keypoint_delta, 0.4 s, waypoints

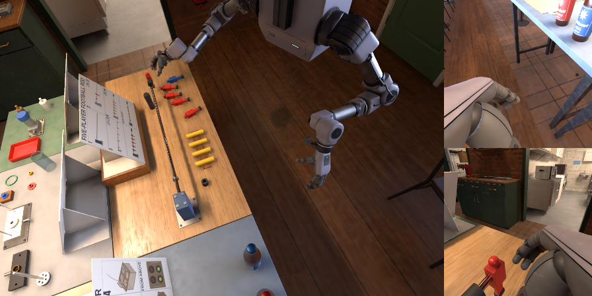R -471 879 1156, -50 82 -28, -53 -4 84, 48, tips 15 15 125, 23 78 125, 5 79 125, -11 40 66, -27 38 59. L 233 958 503, -49 86 14, -30 -31 90, 96, tips 15 12 123, 26 -105 124, 5 -106 125, -16 -106 122, -40 -102 103. Base. Camera 1873, -9 82 56, 99 11 0

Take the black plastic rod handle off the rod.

R443456472594527519550531490t500500500i500500500m500499500r500500500l500501500 L500500500t500500500i500500500m500500500 B500500500
